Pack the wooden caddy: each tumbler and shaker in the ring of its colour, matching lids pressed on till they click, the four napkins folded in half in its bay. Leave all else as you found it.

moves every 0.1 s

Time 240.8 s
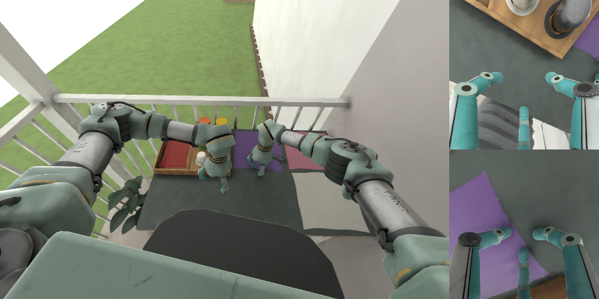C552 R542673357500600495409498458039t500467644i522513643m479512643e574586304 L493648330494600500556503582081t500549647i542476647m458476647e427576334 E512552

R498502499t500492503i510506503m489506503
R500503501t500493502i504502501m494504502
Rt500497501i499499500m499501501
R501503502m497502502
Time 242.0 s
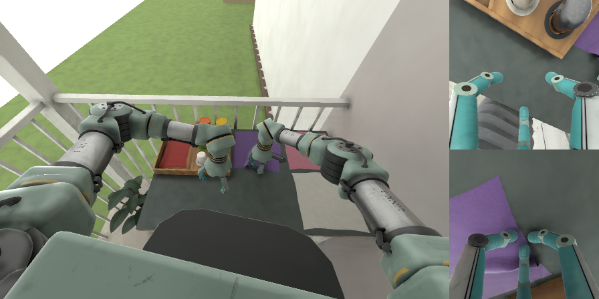C552 R542673358500600494409497458020t500479643i515509642m486508642e572586304 L493648330495600500557503582081t500549647i542476647m458476647e427576333 E512552

R500503500t500489505
Rt500489504m493504502
Rt500488504m493504503
Rt500487504m492505503
Rt500486504
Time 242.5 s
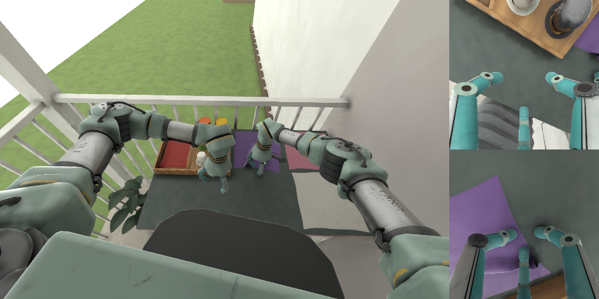C552 R541673359500600494411497455034t500477645i525514647m479512645e573587307 L493648329495600500553503585081t500549647i542476647m458476647e428576331 E512552

Rt500485504m491506503
Rt500484504m490506503
Rm489506504
R502504500500499500500t500484504m489506504
R502503499t500482504i503501500m487507503
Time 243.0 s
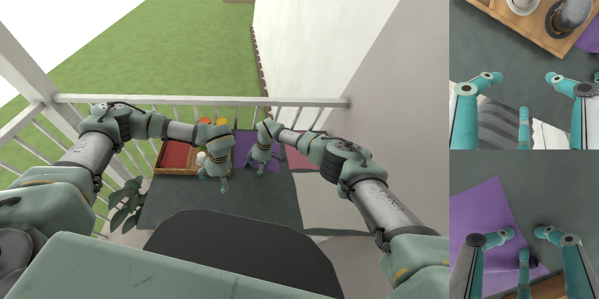C552 R541673360500600494411497454040t500472646i525515647m477514646e573586307 L493648329495600500553503585081t500549647i542476647m458476647e428576331 E512552

R502503498501499500500t500482503m487507503
Rt500481502i504502500m485509502
R503504498t500483502i503502500m486508502
R504503498t500484501i504503500m486508501
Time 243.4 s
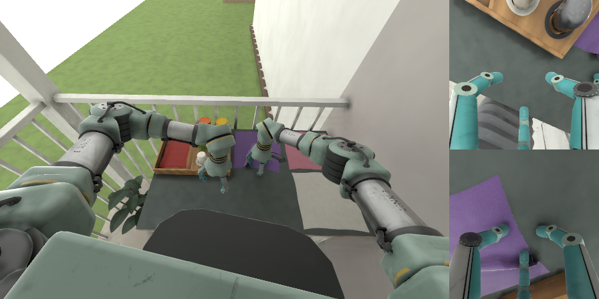C552 R540672359500600496412498453055t500461648i529516647m469518647e574586307 L493648329495600500553503584081t500549647i542476647m458476647e428576330 E512552

R503503497499500500500m487507501
Rt500487500i504503500m488507500
R502503497t500491499i499499500m492504500
Rt500498499i505502500m497501500
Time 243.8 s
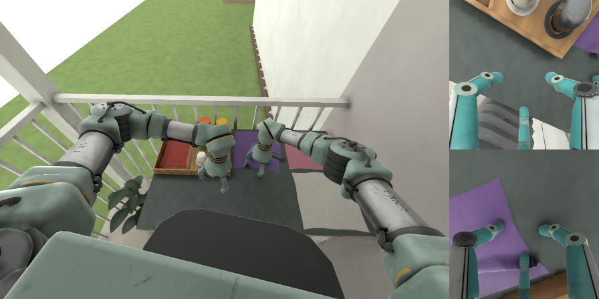C552 R541672359500600495412497453071t500450648i532519647m463522647e575586307 L493648329494600500553503584081t500549647i542476647m458476647e428576330 E512552

R501503497t500503499i504502500m501499500
Rt500504499i506504500m499500500
R501503496t500505500
Rt500502500i505503500m497501500
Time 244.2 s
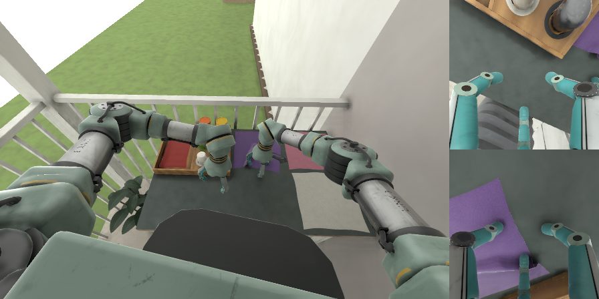C552 R542672358499600495410497457073t500452647i537521647m462522646e574586304 L493648330495600500556503582081t500549647i542476647m458476647e427576334 E512552

Rm497502500
R501503496t500499500i505503500m494503500
R501503496t500498500
R501503496m493504501
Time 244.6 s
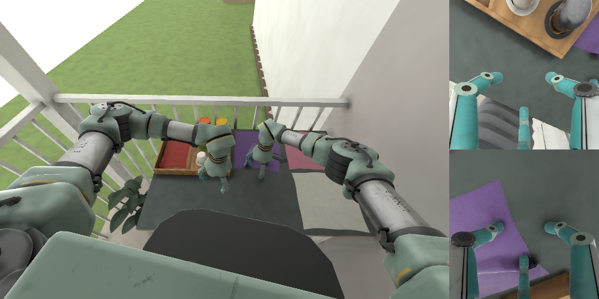C552 R542672357499600495410497456078t500452647i541524647m460522646e575586304 L493648330495600500556503582081t500549647i542476647m458476647e427576334 E512552

R501503496
Rt500496500i503501500m491506501
Rt500495500m491507501
R500503497i502501500m491507501
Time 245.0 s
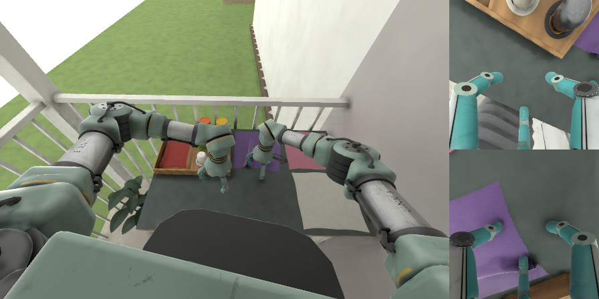C552 R542672357499600495410497457082t500450647i543525647m458523646e575586304 L493648330494600500556503582081t500549647i542476647m458476647e427576334 E512552

Rt500496500
Rm491507501
R499504499499503500500t500501500m491508500
R498503500499505499500m490508500
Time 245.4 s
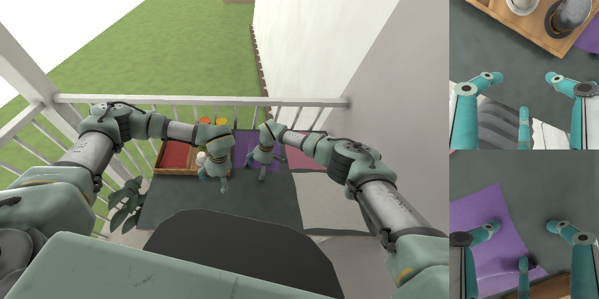C552 R542673358499600495411497454086t500446647i544526647m457524646e577586306 L493648329494600500553503585081t500549647i542476647m458476647e428576330 E512552

R497503501499507499500t500502500m490508500
R497503501499508499500t500502500m490506500
R497503502500508500500
R498503501500506500500t500502500
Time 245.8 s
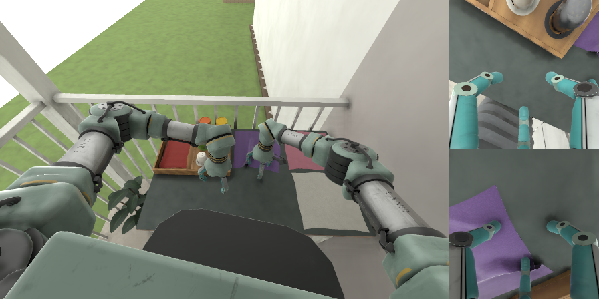C552 R541673358499600495408497461087t500448647i544526647m458528646e576587306 L493648329494600500553503585081t500549647i542476647m458476647e428576330 E512552

R498503500499504499500m489503500
R499503500499502499500m489502500
Rm489501500
Rm489500500
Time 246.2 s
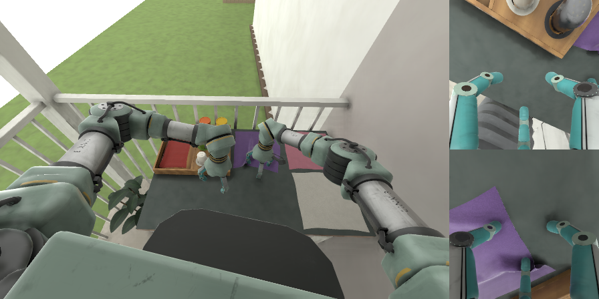C552 R541673359499600495406497465087t500449647i544526647m456529646e575587306 L493648329494600500553503584081t500549647i542476647m458476647e428576331 E512552

R499503499m488499500
hold
Rm489499501
Rm489499501
Rm490499501
Rm490498501
R501503498m490498500
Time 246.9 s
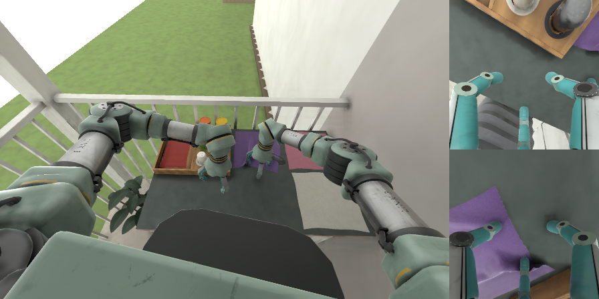C552 R541673359498600495406497465087t500449647i544526647m455527647e575587306 L493648329494600500553503584081t500549647i542476647m458476647e428576331 E512552

R501503497t500499500
R501503497
R501503497
R501503496m492499500
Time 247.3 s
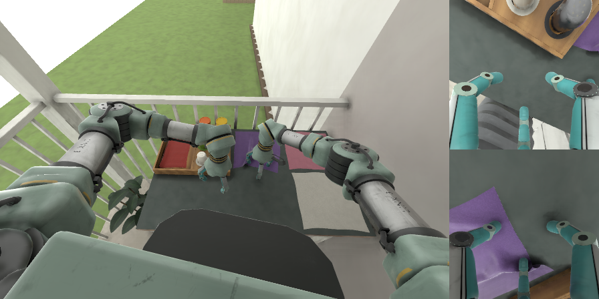C552 R541673358498600495406497465088t500448647i544526647m453526647e576587306 L493648329494600500553503584081t500549647i542476647m458476647e428576330 E512552

R501503496
R501503496m494499500
R501503496
R501503496m497500501
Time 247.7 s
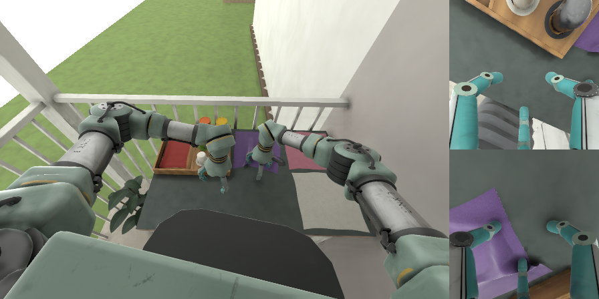C552 R541672356498600496405497468089t500448647i544526647m451525646e576586304 L493648330495600500556503582081t500549647i542476647m458476647e427576334 E512552

R501503495m498501501
R501503495m499501501
R501504495t500501500i499499500m501502501
Rt500506500i493496499m509499500
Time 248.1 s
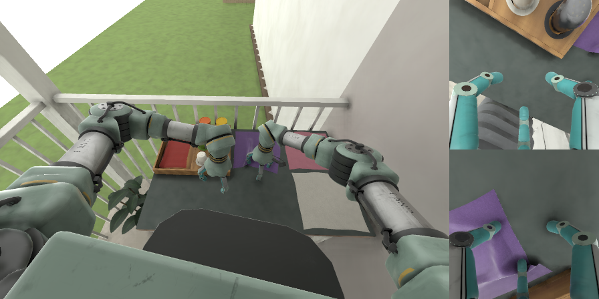C552 R541672356498600496405497469090t500448647i544525647m449525647e577586303 L493648330494600500556503582081t500549647i542476647m458476647e427576334 E512552

Rt500511499i486492498m517495499
Rt500515498i483490497m522492498
Rt500512499i489494499m518493499
R501503496t500508499
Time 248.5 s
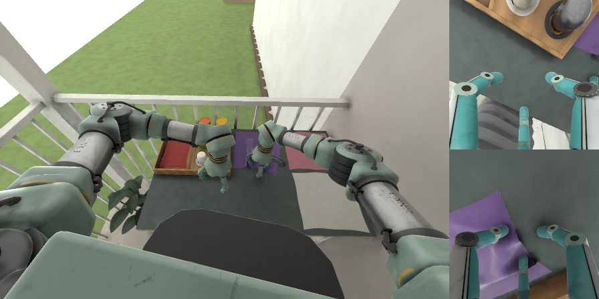C552 R541673356498600496405497469060t500462645i528516645m461521646e577587303 L493648330495600500556503582081t500549647i542476647m458476647e428576334 E512552

Rt500504500
hold
Ri500500501
Rt500500501i501500501m506498500
Ri501501501m505499500
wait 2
R501502497499500500500t500498500i502501500
R500502496500500501500t500494501i505503501m502500501
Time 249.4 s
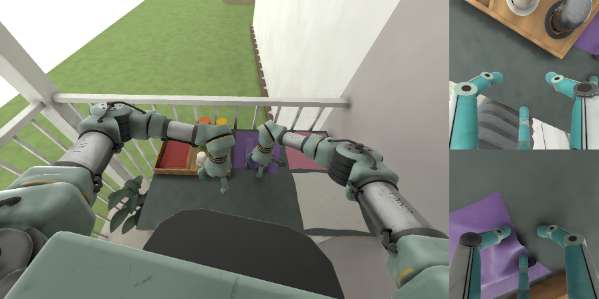C552 R541672355498600496405497469058t500466646i529517646m462521646e577586303 L493648330495600500556503582081t500549647i542476647m458476647e427576334 E512552

R501501495500500502500t500490501i510505501m499502501
R502500496500500503500t500488501i511506501m497503501
R504500497500501504500t500488501i508504500m496504500
R506500498500501504500t500489501m497502500
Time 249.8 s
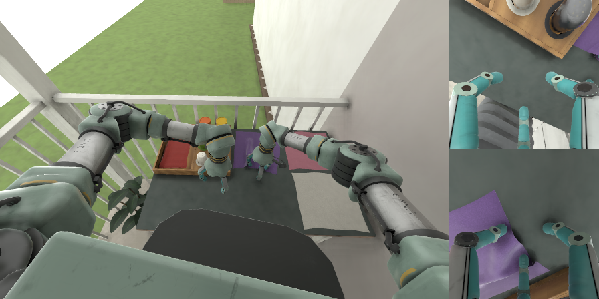C552 R541672355496600496405495468070t500459646i538522647m461522647e579587302 L493648330495600500556503582081t500549647i542476647m458476647e428576334 E512552

R507501498501500503500t500490501m499501500
R507501498t500491501
R507503499500500501500t500491500
R507503499
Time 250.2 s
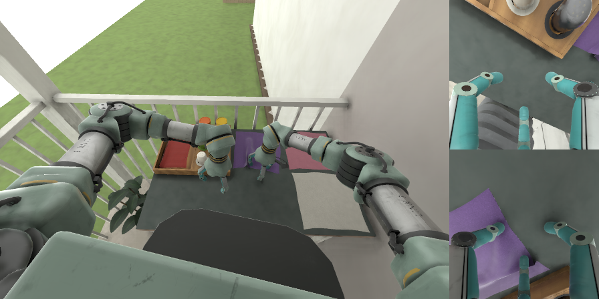C552 R542672354493600497405492468077t500454646i541523647m459524647e582587301 L493648330495600500556503582081t500549647i542476647m458476647e428576334 E512552

R507503499t500492500
R508503499
R508503498
R508503498
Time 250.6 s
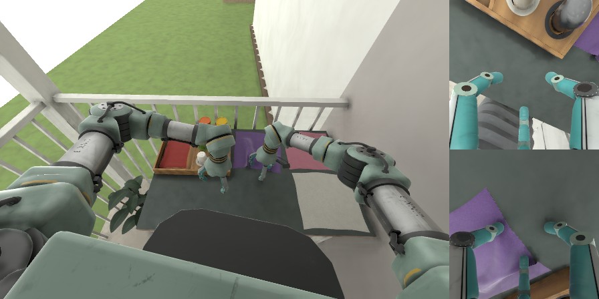C552 R544672355492600497406492468078t500453646i541523647m459524647e583587301 L493648330495600500556503582081t500549647i542476647m458476647e428576334 E512552

R508503498t500492501
R508503498
R508503498
R508503498
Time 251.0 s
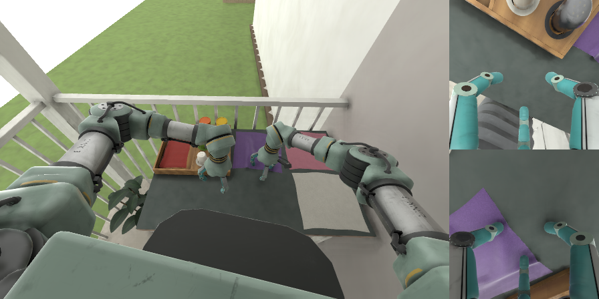C552 R545672354493600497406492468078t500453646i541523647m459524647e584587300 L493648330495600500556503582081t500549647i542476647m458476647e428576334 E512552

R508503498
R509503498
R508504498t500493502
R508503498
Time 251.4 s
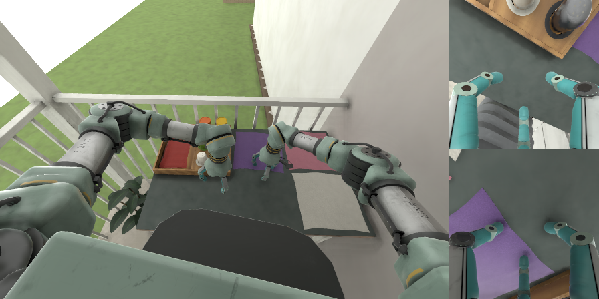C552 R547672354493600497406492468078t500453646i541523647m459524647e585587300 L493648330495600500556503582081t500549647i542476647m458476647e428576334 E512552

R508503498
R509504498t500492501
R509504498
R509504498
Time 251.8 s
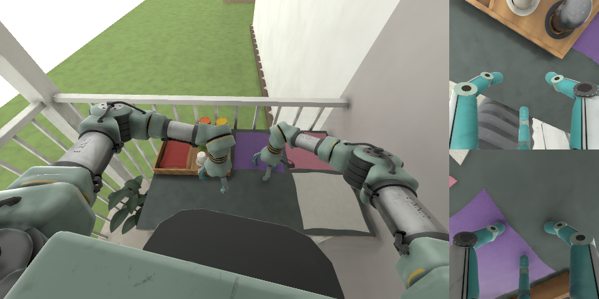C552 R548672354493600497406492468077t500454647i541523647m459524647e586586300 L493648330495600500556503582081t500549647i542476647m458476647e428576334 E512552

R509504498t500491500
R509503498t500490500
R509503498
R508503498
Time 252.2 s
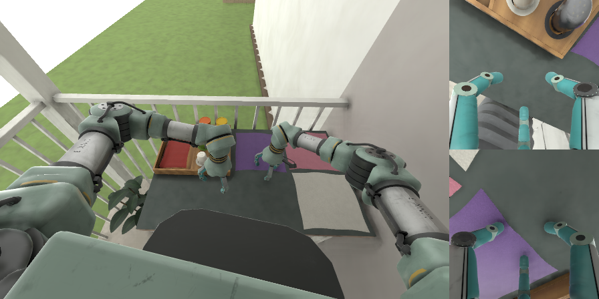C552 R550672354493600497406492468078t500453647i541523647m459524647e587586299 L493648330495600500556503582081t500549647i542476647m458476647e428576334 E512552

R507503498
hold
Rt500492500
hold
Rt500493500
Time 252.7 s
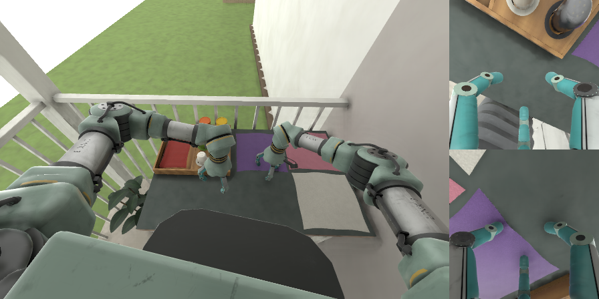C552 R551672354493600497405492468079t500451646i541523647m459524647e588586299 L493648330495600500556503582081t500549647i542476647m458476647e428576334 E512552

hold
R501500499500500500500
R502501499t500494501
R503500498t500490500i504502500m496502500
R502498498500501501500
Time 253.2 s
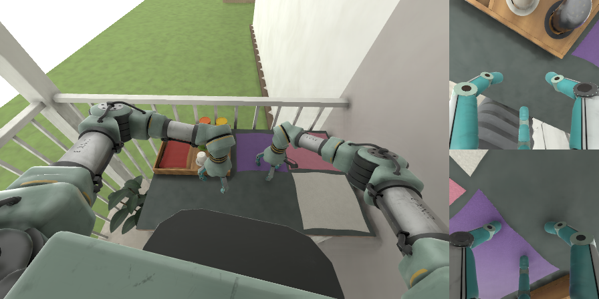C552 R552672354493600497405492468084t500446647i542524647m458524647e588586299 L493648330495600500556503582081t500549647i542476647m458476647e427576334 E512552

R500497499499500500500
R496496499499497499500t500497500
R492496499499494498500t500505501i501501500
R490498499500493497500t500507500
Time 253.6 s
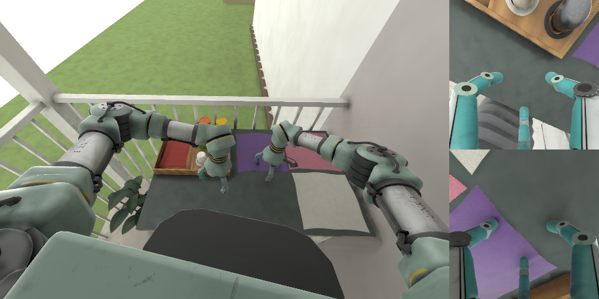C552 R550671354494600496407493465090t500444647i544525647m456525647e587585300 L493648330494600500556503582081t500549647i542476647m458476647e427576334 E512552

R488499499500492497500
R489501498499492496500
R490502498499493497500
R493503499
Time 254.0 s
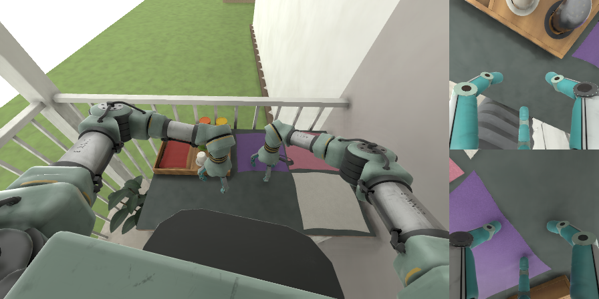C552 R547671354498600495410496457087t500448646i545526647m456525647e582585302 L493648330494600500556503582081t500549647i542476647m458476647e427576334 E512552

R496504499500498499500
R498504499
hold
hold
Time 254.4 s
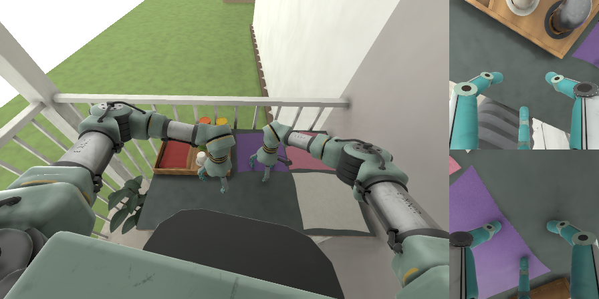C552 R546672354499600495410497456087t500448646i545526647m456525647e581585302 L493648330494600500556503582081t500549647i542476647m458476647e427576334 E512552

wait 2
R500502499
R500504498
R500506498
hold
Rt500501500
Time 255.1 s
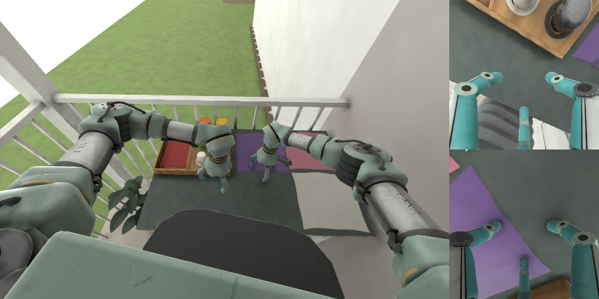C552 R546673355499600495412497453087t500448646i545526647m456525646e582586305 L493648329494600500553503585081t500549647i542476647m458476647e428576330 E512552

hold
hold
R501504498m498501501
Rt500501501
hold
R500505498
Rm498500500
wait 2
Rt500502500i497498500m502497500
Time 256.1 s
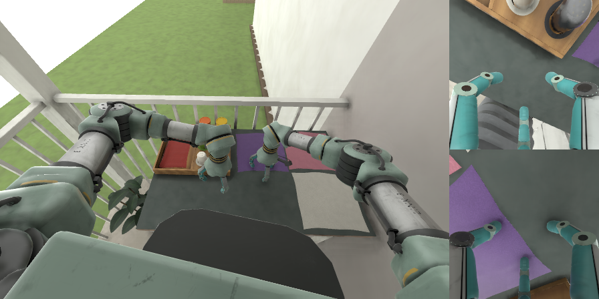C552 R546673355499600496412497453086t500449647i545526647m456526646e582586305 L493648329494600500553503584081t500549647i542476647m458476647e428576331 E512552

R500504498t500508499i490494499m510493499
R500504499t500514498i483490497m517490498
Rt500516498i483490497m519488497
R500504499t500516498i486492497m517489497
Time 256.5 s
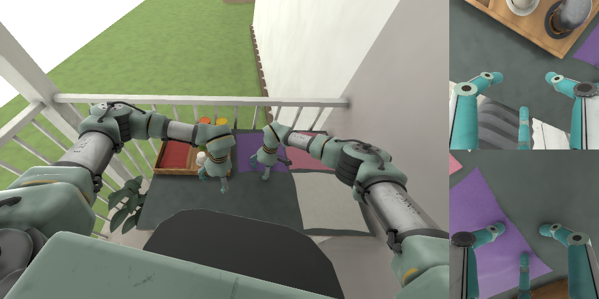C552 R547673355500600496410498456061t500456646i530517645m469519645e581585302 L493648330494600500556503582081t500549647i542476647m458476647e427576334 E512552

R498504498i493496499m509494499
R498504498i498499500m503498500
R497504498t500502500i505503502m495503502
R497504498t500498502i510506503m490506503
